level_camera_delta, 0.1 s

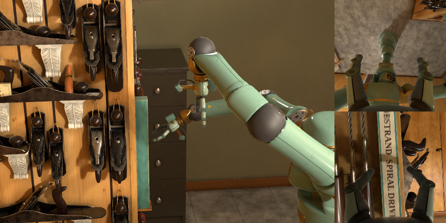R -49 806 1816, -86 50 -9, 10 0 -99, 52, tips 0 -32 96, 0 31 97. L 83 532 1323, 0 100 0, -10 0 100, 83, tips 0 50 96, 0 -49 97. Camera 949, 0 36 93, 100 0 0

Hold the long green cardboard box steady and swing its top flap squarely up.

R469512499500500500501t500500500i500500500 L499500500500500500500
